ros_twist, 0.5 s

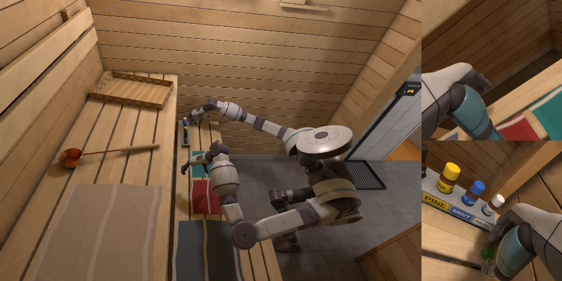R 810 -750 35, -2 -14 -99, 98 -20 1, 43, tips 21 26 153, 30 89 154, 5 90 154. L 814 -105 167, 0 0 -100, -100 0 0, 119, tips 22 14 152, 30 -130 154, 6 -130 154. Base. Camera 867 707 1230, -10 -71 -69, -99 4 11

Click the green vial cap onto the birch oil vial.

right_twist: {linear: {x: 0.001, y: -0.001, z: -0.028}, angular: {x: 0.00, y: 0.00, z: 0.00}}
right_gripper: {position: 0.044}
right_thumb: {thumb_x: 0.000, thumb_y: 0.000, thumb_z: 0.000}
right_index: {index_x: -0.001, index_y: 0.002, index_z: 0.000}
right_middle: {middle_x: 0.000, middle_y: 0.000, middle_z: 0.000}
left_twist: {linear: {x: 0.000, y: 0.000, z: 0.000}, angular: {x: 0.00, y: 0.00, z: 0.00}}
left_gripper: {position: 0.119}
left_thumb: {thumb_x: 0.000, thumb_y: 0.000, thumb_z: 0.000}
left_index: {index_x: 0.000, index_y: 0.000, index_z: 0.000}
left_middle: {middle_x: 0.000, middle_y: 0.000, middle_z: 0.000}
cmd_vel: {linear: {x: 0.000, y: 0.000}, angular: {z: 0.000}}
